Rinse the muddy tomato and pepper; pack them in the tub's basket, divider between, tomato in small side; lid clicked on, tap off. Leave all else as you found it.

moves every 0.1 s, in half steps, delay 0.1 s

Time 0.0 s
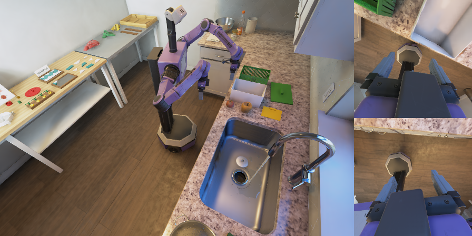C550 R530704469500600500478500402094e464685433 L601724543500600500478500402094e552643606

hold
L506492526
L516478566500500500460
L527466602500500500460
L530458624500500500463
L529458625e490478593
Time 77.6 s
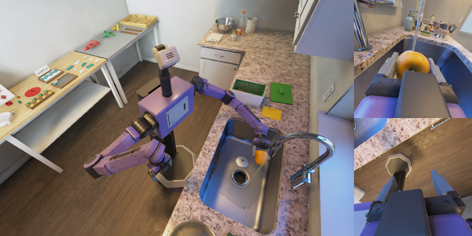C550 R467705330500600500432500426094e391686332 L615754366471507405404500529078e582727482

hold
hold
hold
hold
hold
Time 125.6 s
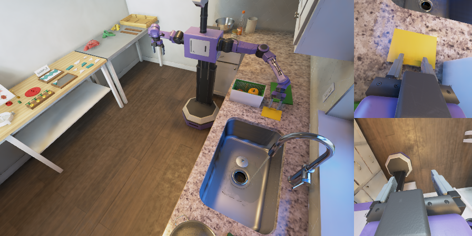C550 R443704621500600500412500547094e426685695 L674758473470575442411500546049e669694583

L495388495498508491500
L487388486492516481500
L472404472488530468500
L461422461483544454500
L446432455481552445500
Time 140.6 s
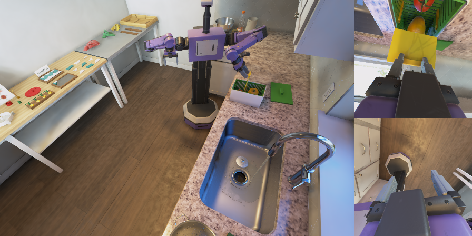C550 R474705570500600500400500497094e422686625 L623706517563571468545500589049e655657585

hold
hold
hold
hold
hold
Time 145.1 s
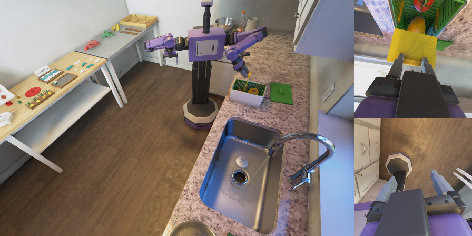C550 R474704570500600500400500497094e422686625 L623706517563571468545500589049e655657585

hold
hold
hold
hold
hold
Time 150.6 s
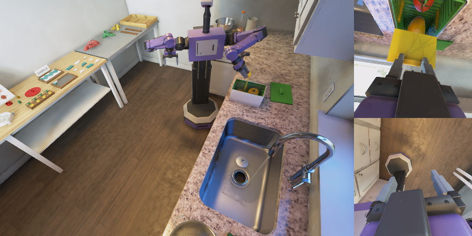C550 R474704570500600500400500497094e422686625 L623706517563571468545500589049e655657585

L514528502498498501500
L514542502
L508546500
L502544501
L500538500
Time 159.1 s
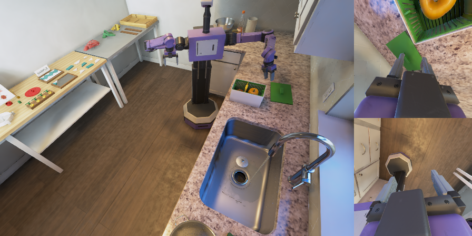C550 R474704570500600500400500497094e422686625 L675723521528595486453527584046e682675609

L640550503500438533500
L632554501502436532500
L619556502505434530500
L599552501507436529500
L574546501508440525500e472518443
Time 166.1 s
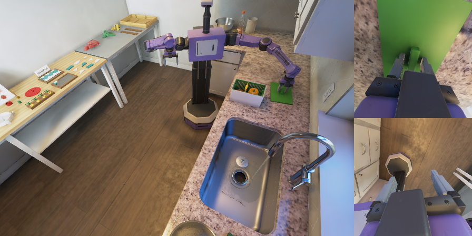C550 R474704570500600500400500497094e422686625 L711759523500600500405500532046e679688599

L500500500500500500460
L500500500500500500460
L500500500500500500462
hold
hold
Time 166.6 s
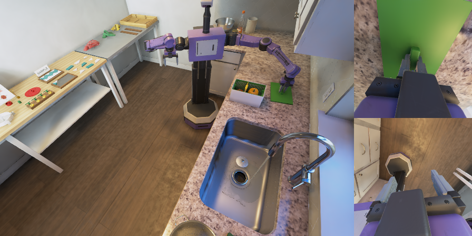C550 R474704570500600500400500497094e422686625 L711759523500600500405500533020e679688599

hold
hold
hold
L498464506
L497432518
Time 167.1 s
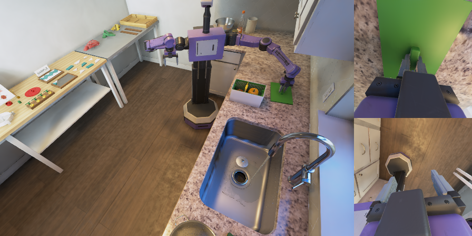C550 R474704570500600500400500497094e422686625 L711759523500600500405500533020e679688599

L495424544
L491444572
L485470597
L478484608
L461488608501500502500
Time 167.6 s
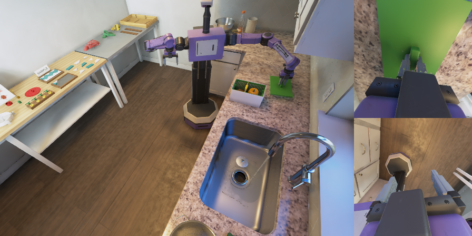C550 R474705570500600500400500497094e422686625 L710748535501600499405501532020e685684613

L443482599
L422474585
L408466575
L401464569e503528569
L399464569e496524561
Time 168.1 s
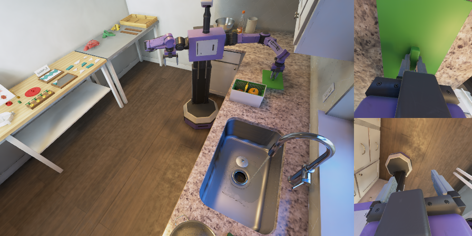C550 R474704570500600500400500497094e422686625 L694743555500600499405501532020e690694639

L399464569
L400462567
L406454558502508501500
L418444545502518501500
L438426515502540501500
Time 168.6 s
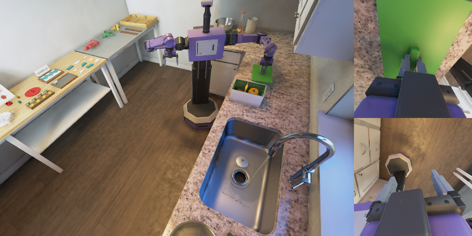C550 R474704570500600500400500497094e422685625 L676735567501600499406501534020e689697648

L458412485502560501500
L471408459502576501500
L473414443502582501500
L472426435500584500500
L469438430500582500500
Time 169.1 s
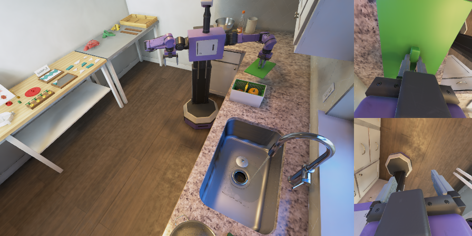C550 R474704570500600500400500497094e422685625 L667718562500600500431500572020e690691640

L467452429498582499500
L467464429498580499500
L469476430498578499500
L472486433498578499500
L473496437498578499500
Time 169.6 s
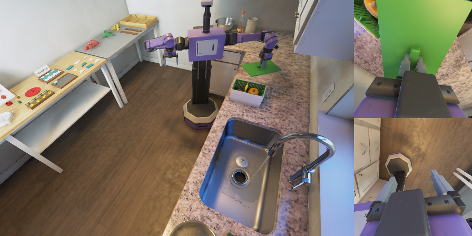C550 R474704570500600500400500497094e422685625 L661709547500600501483499599020e688681624

L476504442498578499500e482494444
L480508451498578499500
L483512462500574500500
L488512474500554500500
L494508484
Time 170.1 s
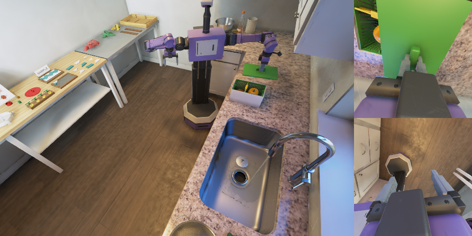C550 R474705570500600500400500497094e422686625 L656711536500600500539499592020e684679612

L498504493
hold
hold
hold
hold
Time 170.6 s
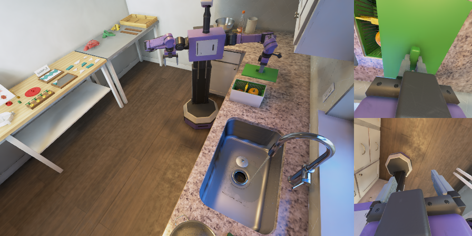C550 R474704570500600500400500497094e422686625 L656711535500600500546500589020e684679610

hold
hold
hold
hold
hold
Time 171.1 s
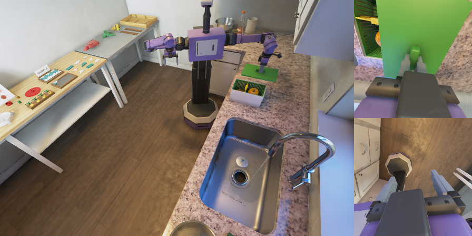C550 R474704570500600500400500497094e422686625 L656711535500600500545500589020e684679610

hold
hold
hold
hold
hold
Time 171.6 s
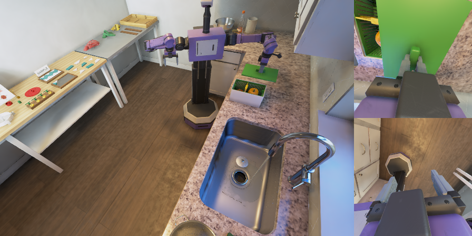C550 R474704570500600500400500497094e422686625 L656711535500600500545500589020e684679610

hold
hold
hold
hold
hold
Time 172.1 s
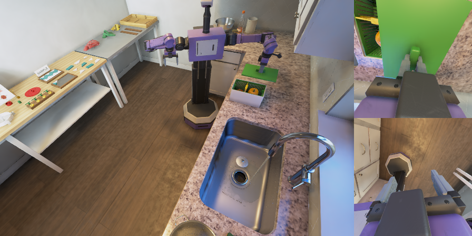C550 R474704570500600500400500497094e422686625 L656711535500600500545500589020e684679611

hold
hold
hold
hold
hold
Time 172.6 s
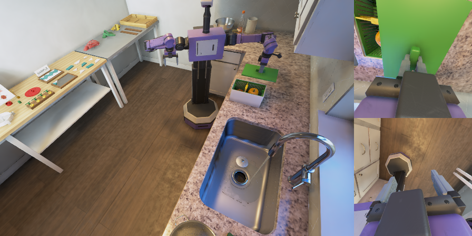C550 R474704570500600500400500497094e422686625 L656711535500600500545500589020e684679610

hold
hold
hold
hold
hold
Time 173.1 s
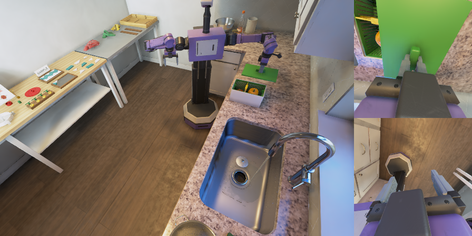C550 R474704570500600500400500497094e422686625 L656711535500600500545500589020e684679610

hold
hold
hold
hold
hold
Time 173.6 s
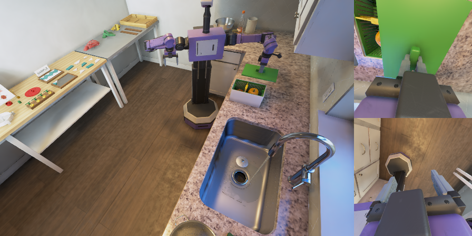C550 R474704570500600500400500497094e422686625 L656711535500600500545500589020e684679610

hold
hold
hold
hold
hold
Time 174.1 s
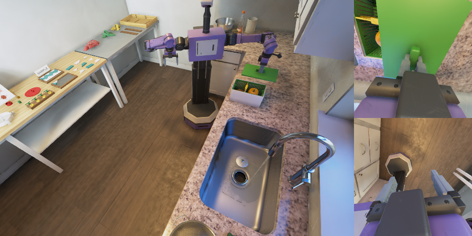C550 R474704570500600500400500497094e422686625 L656711535500600500545500589020e684679610

hold
hold
hold
hold
hold
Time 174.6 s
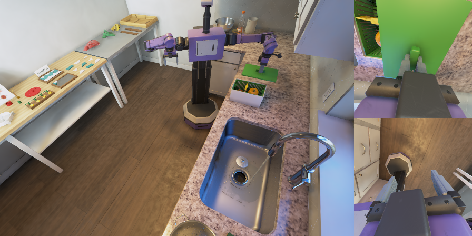C550 R474704570500600500400500497094e422686625 L656711535500600500545500589020e684679610

hold
hold
hold
hold
hold
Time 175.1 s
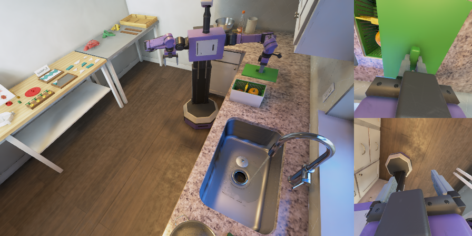C550 R474704570500600500400500497094e422686625 L656711535500600500545500589020e684679610

hold
hold
hold
hold
hold
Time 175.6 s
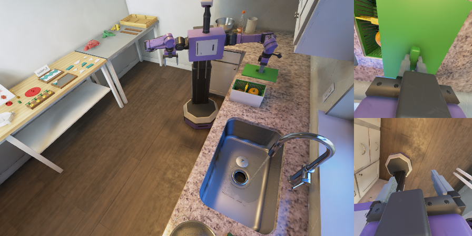C550 R474704570500600500400500497094e422686625 L656711535500600500545500589020e684679610

hold
hold
hold
hold
hold
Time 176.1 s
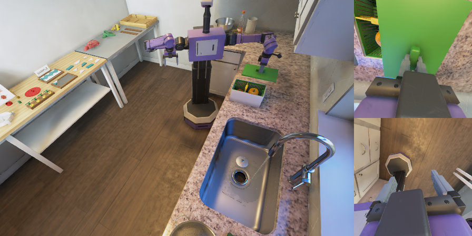C550 R474704570500600500400500497094e422686625 L656711535500600500545500589020e684679610

hold
hold
hold
hold
hold
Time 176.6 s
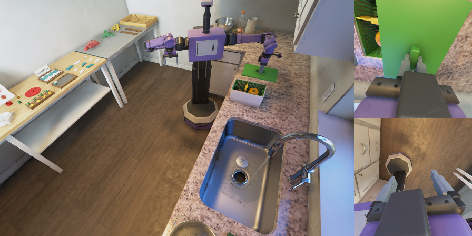C550 R474704570500600500400500497094e422686625 L656711535500600500545500589020e684679610

hold
hold
hold
hold
hold
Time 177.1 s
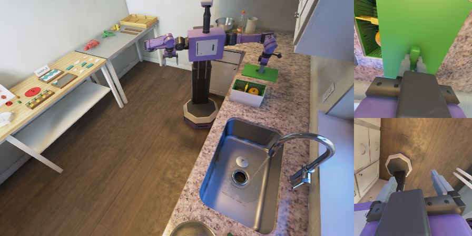C550 R474704570500600500400500497094e422686625 L656711535500600500545500589020e684679610

hold
hold
hold
hold
hold
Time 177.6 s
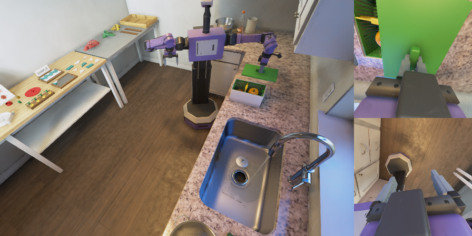C550 R474704570500600500400500497094e422686625 L656711535500600500545500589020e684679610

hold
hold
hold
hold
hold
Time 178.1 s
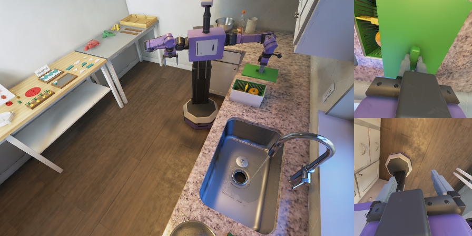C550 R474704570500600500400500497094e422686625 L656711535500600500545500589020e684679610

hold
hold
hold
hold
hold
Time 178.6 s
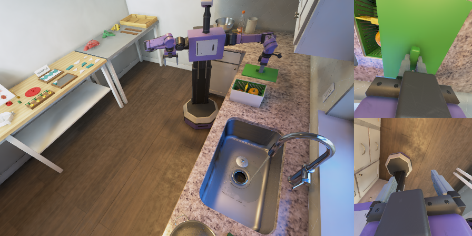C550 R474704570500600500400500497094e422686625 L656711535500600500545500589020e684679610

hold
hold
hold
hold
hold
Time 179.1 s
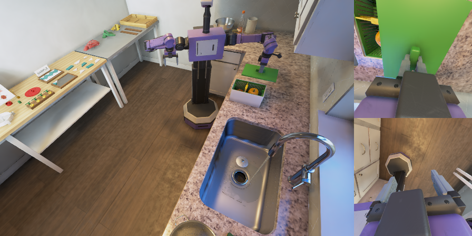C550 R474704570500600500400500497094e422686625 L656711535500600500545500589020e684679610

hold
hold
hold
hold
hold
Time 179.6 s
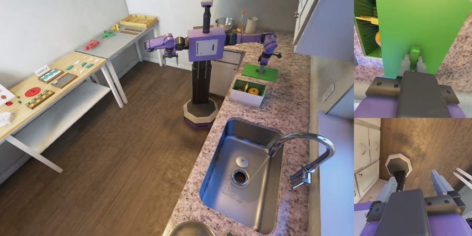C550 R474704570500600500400500497094e422686625 L656711535500600500545500589020e684679610

hold
hold
hold
hold
hold
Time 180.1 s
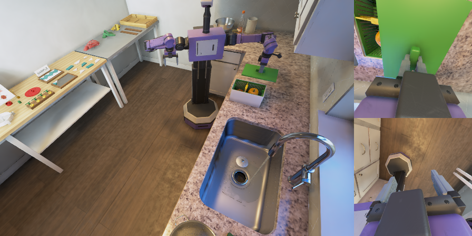C550 R474704570500600500400500497094e422686625 L656711535500600500545500589020e684679610

hold
hold
hold
hold
hold
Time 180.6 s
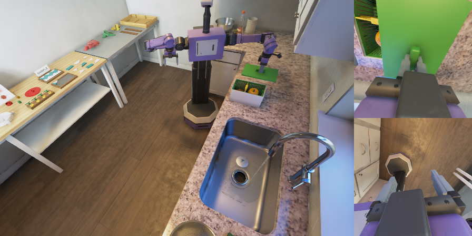C550 R474704570500600500400500497094e422686625 L656711535500600500545500589020e684679610

hold
hold
hold
hold
hold
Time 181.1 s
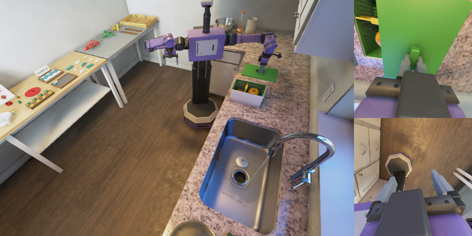C550 R474704570500600500400500497094e422686625 L656711535500600500545500589020e684679610

hold
hold
hold
hold
hold
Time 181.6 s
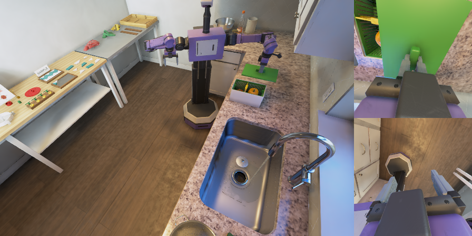C550 R474704570500600500400500497094e422686625 L656711535500600500545500589020e684679610

hold
hold
hold
hold
hold
